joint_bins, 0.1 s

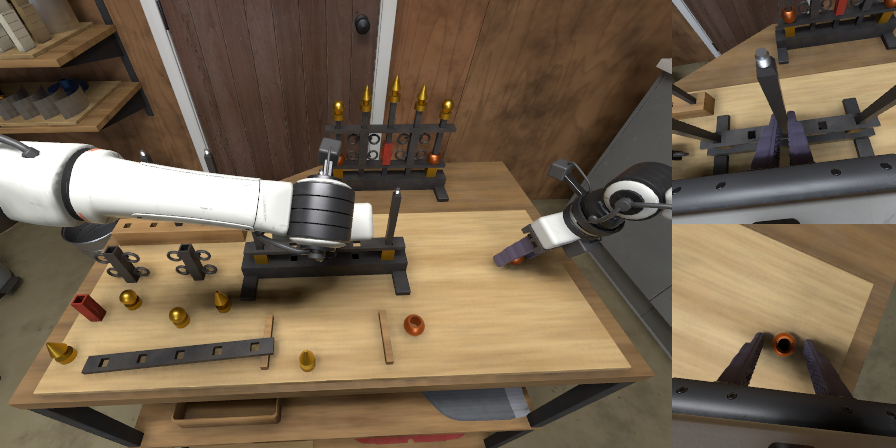R joints 99 67 -123 96 -95 46 17, 526 -392 30, 34 8 -94, 24 -97 0, 62. L joints 90 13 -102 105 -133 82 98, 532 -3 121, 63 -1 -77, -1 -100 0, 11. Torso joints 360. Base. Head -3 46. Camera 151 -4 531, 69 -4 -72, -5 -100 0

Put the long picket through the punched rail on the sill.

128 128 128 127 128 128 128 44 128 128 128 128 128 128 128 49 128 128 128 128 128 128
